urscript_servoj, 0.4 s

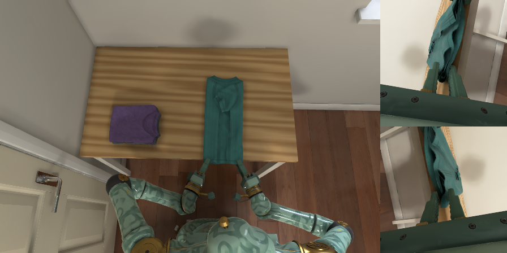R joints 25 42 -73 120 -43 -57 20, 437 -77 806, 90 40 -17, 18 0 98, 19. L joints 70 34 -125 119 -22 -92 56, 443 62 808, 88 -44 -15, -16 2 -99, 19. Torso joints 263. Base. Camera 212 102 2015, 31 3 -95, 2 -100 -3
servoj([0.4351, 0.7297, -1.2780, 2.0949, -0.7457, -0.9921, 0.3434]) # right
rq_move(211) # right
servoj([1.2231, 0.5955, -2.1876, 2.0697, -0.3915, -1.6095, 0.9698]) # left
rq_move(212) # left
set_torso([0.263])
set_base([0.000, 0.000, 0.0000])

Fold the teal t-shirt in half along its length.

servoj([0.4348, 0.7292, -1.2768, 2.0938, -0.7505, -0.9902, 0.3481]) # right
rq_move(223) # right
servoj([1.2242, 0.5982, -2.1881, 2.0733, -0.3918, -1.6095, 0.9690]) # left
rq_move(227) # left
set_base([0.000, 0.000, -0.0003])
